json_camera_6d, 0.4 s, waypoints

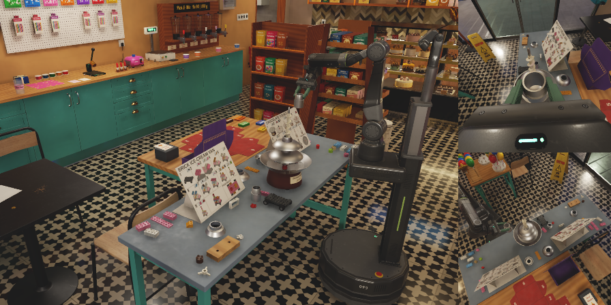R 407 -326 2201, -49 79 -36, -80 -25 55, 46. Base. Camera 1093, 0 -91 -41
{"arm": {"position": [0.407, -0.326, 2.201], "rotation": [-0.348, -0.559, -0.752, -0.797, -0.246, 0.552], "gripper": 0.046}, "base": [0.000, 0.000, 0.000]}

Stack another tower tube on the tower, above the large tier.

{"arm": {"position": [0.357, -0.352, 2.105], "rotation": [-0.350, -0.554, -0.755, -0.796, -0.249, 0.552], "gripper": 0.037}, "base": [0.000, 0.000, 0.000]}
